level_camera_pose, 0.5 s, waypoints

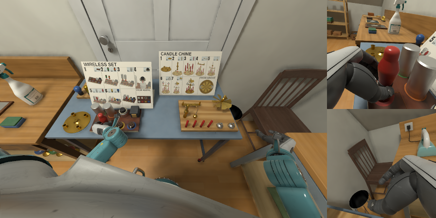R 442 449 212, 3 55 84, 100 0 -3, 25, tips 15 19 124, 15 75 126, 6 44 74. L -333 562 324, -16 66 73, 98 7 16, 26, tips 16 -27 124, 21 -68 125, 4 -67 125. Base. Camera 627, 0 80 60, 100 0 0
R611612303503555584600500497025t500500500i500500500m500500500 L417640331484566573598507516026t500500500i500500500m500500500 B500500500

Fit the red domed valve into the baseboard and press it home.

R611612303503555584600500497026 L417639331482566573598506520034t500503500i500495500m500495500
